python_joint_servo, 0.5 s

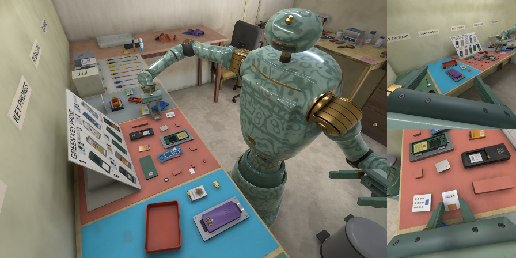R joints 108 68 -122 77 -61 78 -120, 503 -392 17, 3 62 -79, 100 -5 0, 35. L joints -31 10 88 136 -74 97 -105, 218 402 209, 86 -51 -7, -49 -77 -40, 110. Torso joints 263. Base. Camera 719 467 675, -35 -66 -66, -89 46 0
right.servo_j([1.887, 1.185, -2.122, 1.344, -1.073, 1.359, -2.097])
right.gripper.move(0.035)
left.servo_j([-0.544, 0.171, 1.538, 2.376, -1.298, 1.692, -1.827])
left.gripper.move(0.110)
torso.move(0.263)
base.move(0.000, 0.000, 0.000)

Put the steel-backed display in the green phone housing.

right.servo_j([2.038, 1.291, -2.119, 1.670, -1.255, 1.144, -1.490])
right.gripper.move(0.034)
left.servo_j([-0.544, 0.171, 1.537, 2.376, -1.299, 1.691, -1.827])
